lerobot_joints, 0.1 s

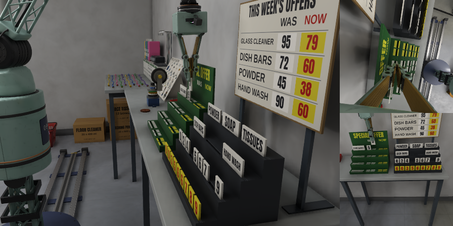R joints 17 31 102 -1 45 -106, 754 -226 1098, 3 -2 -100, -100 1 -3, 4. Torso joints 166. Camera 430 -1290 1245, 21 94 -26, 98 -22 0
{"j1.pos": 17.1, "j2.pos": 31.2, "j3.pos": 102.3, "j4.pos": -1.0, "j5.pos": 44.5, "j6.pos": -106.0, "grip.pos": 2, "t1.pos": 165.8}

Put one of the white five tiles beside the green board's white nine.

{"j1.pos": 16.8, "j2.pos": 32.9, "j3.pos": 102.9, "j4.pos": 0.4, "j5.pos": 42.3, "j6.pos": -106.7, "grip.pos": 0, "t1.pos": 165.7}
